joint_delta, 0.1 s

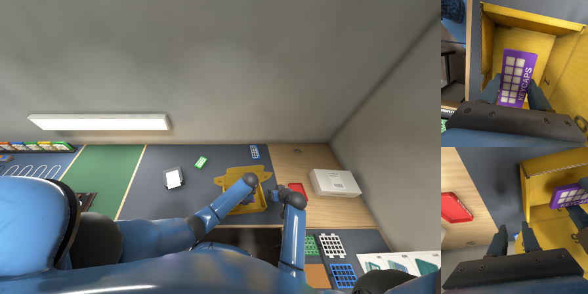R joints 8 -13 113 13 -71 -24, 465 -223 138, 51 14 -85, -27 96 0, 32. L joints -40 15 77 0 -92 -35, 424 -74 78, 0 0 -100, 97 25 0, 55. Torso joints 805. Base. Camera 105 12 925, 62 10 -78, 16 -99 0

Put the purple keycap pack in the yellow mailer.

L500506440500555500498 B500500500
